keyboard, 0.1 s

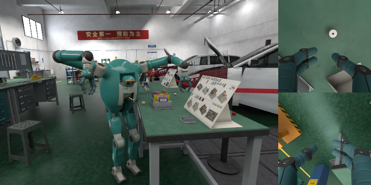R -328 172 941, 3 95 -32, 43 28 86, 31, tips 0 -25 146, 12 24 147, -12 24 147. L 428 270 1399, 7 100 -7, 89 -9 -45, 31, tips 0 24 145, 12 -24 147, -12 -24 146. Base. Camera 378, 0 19 98, 100 3 0

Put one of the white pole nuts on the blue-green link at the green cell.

R> x1 L> d15 f13 w6 i1 q8 j2 x1
